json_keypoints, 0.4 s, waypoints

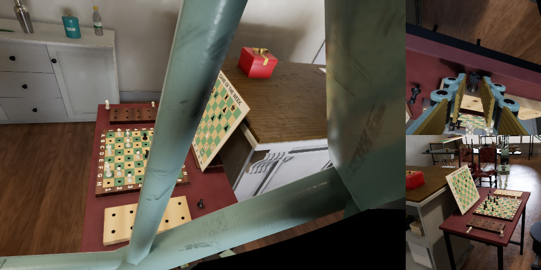R 213 -515 28, 72 19 -67, -25 97 0, 27. Base. Camera 3 -395 662, 69 -32 -65, -27 -94 19
{"arm": {"points": [126.5, -537.3, 107.9, 219.1, -537.5, 28.1, 207.2, -492.0, 28.0]}, "base": [0.0, 0.0, 0.000]}

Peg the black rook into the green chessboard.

{"arm": {"points": [126.8, -537.1, 108.3, 217.4, -531.2, 28.1, 208.8, -498.3, 28.0]}, "base": [-0.8, 0.1, 0.000]}
